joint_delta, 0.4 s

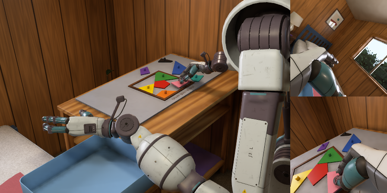R joints -9 45 1 111 13 -37 101, 578 -444 45, 57 48 -67, 61 -79 -6, 0, tips 22 45 153, 24 73 155, 9 56 78. L joints -2 25 2 122 -35 -39 133, 632 385 238, 95 -26 -18, -29 -94 -16, 119, tips 21 14 152, 30 -130 154, 6 -130 154. Torso joints 554. Base. Camera -173 1083 865, 48 -73 -48, -85 -53 -4

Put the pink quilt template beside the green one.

R498498497489500515495500t502514496i502486495m500500500
